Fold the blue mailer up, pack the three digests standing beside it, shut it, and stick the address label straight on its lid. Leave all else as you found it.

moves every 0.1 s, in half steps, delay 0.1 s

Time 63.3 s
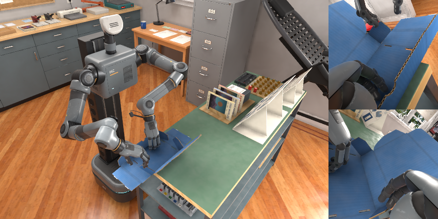C536 R473711434511599501599489511045t517516623i526577625m506577624r485578621e382703478 L485726478498600504463495593040t517481623i526422624m506427624r485429621e529663574

R491512508
R482518517
R478522520m500501501
R482518517
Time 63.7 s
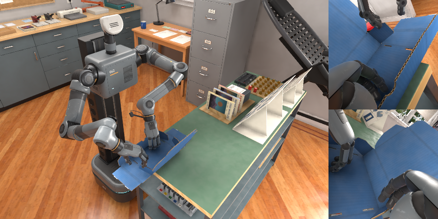C536 R470713437511599501599489511045t517516623i526577625m506577624r485578621e378705481 L485726478498600504463495593040t517481623i526422624m506427624r485429621e529663574

R488496511
R492474506501502496500
R473472516499512483500
R449482531500522468500e443548582
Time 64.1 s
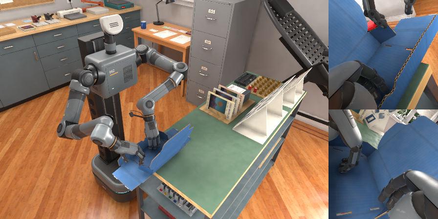C536 R467710439514599501599486509045t517516623i526577625m506578625r485578621e373707485 L485726478497600504463495593040t517481623i526422624m506427624r485429621e529663574

R435492542501526460500e437560618
R433504541501526460500e443554637
R450528530501520471500
R471552516501512484500
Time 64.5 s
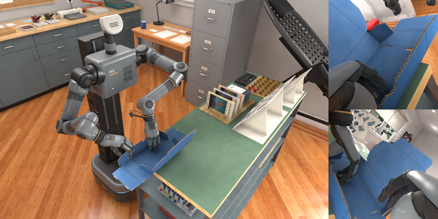C536 R454709448541591495591459491045t517516623i526577625m506578625r485578621e362718511 L485726478498600504463495593041t517481623i526422624m506427624r485429621e529663574

R490572505500506494500
R503574497
R522544480
R541508467
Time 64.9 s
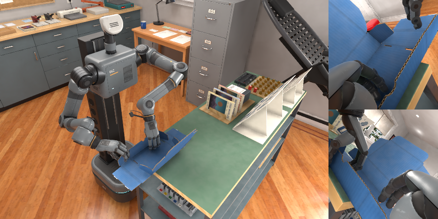C536 R452722449545589494588454488045t517516623i526577625m506578625r485578621e361720518 L485726478498600504463495593041t517481623i526422624m506427624r485429621e529663574

R551492467
R554490472500498500500
R556490483500496500500
R559490495e539504471
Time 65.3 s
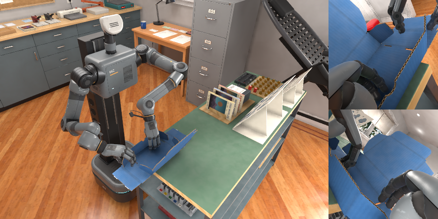C536 R463720443545589494588455489046t517515623i526577625m506578625r485578621e368720508 L485726478498600504463495593041t517481623i526422624m506427624r485429621e529663574

R561492508501498503500t499501500e539504479
R559496520501498504500e532502486
R553502531500498506500e526504492
R546504539501498509500t500502501e521506501
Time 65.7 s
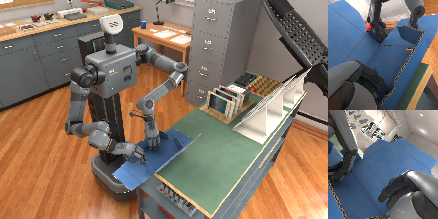C536 R473719445543590496589456490047t517515623i526577625m506578625r485577621e374721505 L485726478498600504463495593041t517481623i526422624m506427624r485429621e529663574

R537506548501500509500
R528508549501500509500m500499499
R515508530t501502500
R506500508
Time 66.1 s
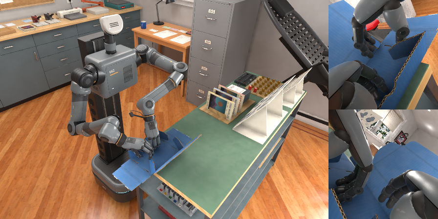C536 R481719456537593496592462491045t516516624i526577625m506577625r485578621e378722507 L485726478498600504463495593041t517481623i526422624m506427624r485429621e529663574

R503464499
R499428496
R482432492499496496500
R461458485501490490500t500499499
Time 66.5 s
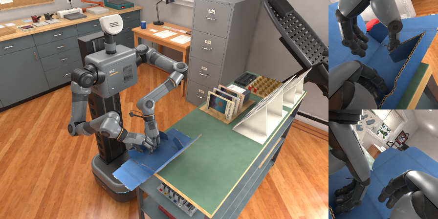C536 R480709457538592496592462491043t517517624i526577625m506577624r485578621e378720502 L485726478497600504463495593041t517482623i526422624m506427624r485429621e529663574

R436490476503486484500e466502518
R415514469503482480500t500499500e457504534
R410524467501480479500t500499500e459502535
R408524467501480477500
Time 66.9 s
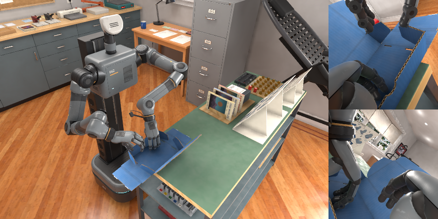C536 R465707452549587502587451501044t517516623i526577625m506577624r485578621e370721508 L485726478498600504463495593041t517482623i526422624m506427624r485429621e529663574

R410526467503480478500
R410528467503478478500
R415536471504480476500
R422548480505482472500
